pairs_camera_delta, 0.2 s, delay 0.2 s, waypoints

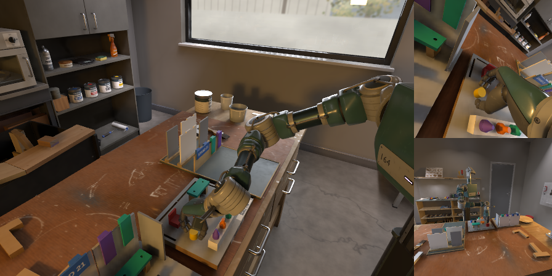R -39 278 742, -3 87 49, -77 -34 54, 34, tips 15 22 124, 24 72 125, 7 72 125, -10 40 66, -22 39 59. Base. Camera 656, 2 -87 -49

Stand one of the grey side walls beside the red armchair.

position x=+0 y=-14 z=-8 rotation rx=+0.0 ry=-0.4 rz=+0.2 grip=-1 thumb thumb_x=+0 thumb_y=+0 thumb_z=+0 index index_x=+0 index_y=+0 index_z=+0 middle middle_x=+0 middle_y=+0 middle_z=+0 ring ring_x=+0 ring_y=+0 ring_z=-1 little little_x=+0 little_y=+0 little_z=+0 | base forward=-1 left=+0 turn_left=+0.0
